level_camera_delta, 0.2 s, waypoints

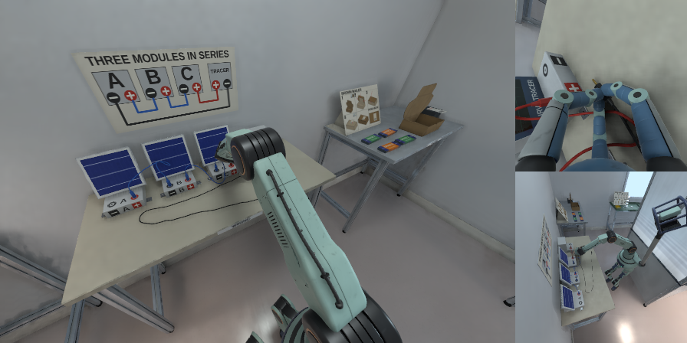R 5 567 710, 56 71 43, -56 71 -43, 0, tips 0 -4 141, 10 2 144, -10 2 144. Base. Camera 1443, 0 63 77, 100 0 0

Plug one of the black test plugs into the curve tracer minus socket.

R500497500500500500526t500517489i469486473m532486473
